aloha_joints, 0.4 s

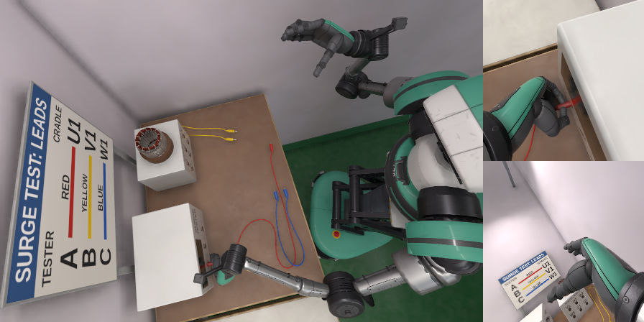R joints 48 35 6 143 34 -70 91, 461 -178 1305, 66 75 -5, 69 -58 44, 96, tips 15 -12 123, 21 106 124, 4 106 125, -13 107 122, -28 104 102. L joints 59 33 -25 75 26 -97 134, 671 355 882, 60 -29 -75, 28 -80 53, 0, tips 15 -35 106, 18 -55 110, 6 -45 63, -10 -43 56, -22 -42 51. Torso joints 205. Base. Camera 504 279 1751, 13 -33 -93, -98 -15 -9
[1.023, 0.576, -0.437, 1.314, 0.450, -1.688, 2.335, 0.00, 0.015, -0.035, 0.106, 0.018, -0.055, 0.110, 0.006, -0.045, 0.063, -0.010, -0.043, 0.056, -0.022, -0.042, 0.051, 0.843, 0.603, 0.097, 2.504, 0.587, -1.227, 1.594, 1.00, 0.015, -0.012, 0.123, 0.021, 0.106, 0.124, 0.004, 0.106, 0.125, -0.013, 0.107, 0.122, -0.028, 0.104, 0.102, 0.205, 0.000, 0.000, 0.000]

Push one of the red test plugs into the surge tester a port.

[1.041, 0.568, -0.439, 1.280, 0.443, -1.667, 2.322, 0.00, 0.020, -0.054, 0.093, 0.024, -0.032, 0.090, 0.006, -0.045, 0.063, -0.011, -0.043, 0.056, -0.022, -0.042, 0.051, 0.844, 0.601, 0.087, 2.497, 0.580, -1.223, 1.594, 1.00, 0.015, -0.012, 0.123, 0.021, 0.106, 0.124, 0.004, 0.106, 0.125, -0.013, 0.107, 0.122, -0.028, 0.104, 0.102, 0.205, 0.000, 0.000, 0.000]
